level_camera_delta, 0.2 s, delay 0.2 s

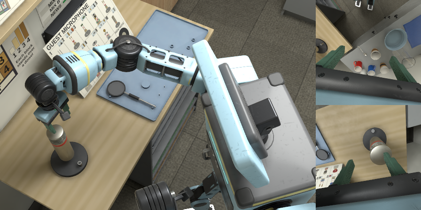R -332 1164 597, 5 100 -2, -49 1 -87, 72. L -3 1010 220, 0 100 0, 24 0 -97, 110. Base. Camera 1464, 1 87 49, 100 -1 0

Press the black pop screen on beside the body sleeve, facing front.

R582513589487499479464 L500500501500500500500 B500500500
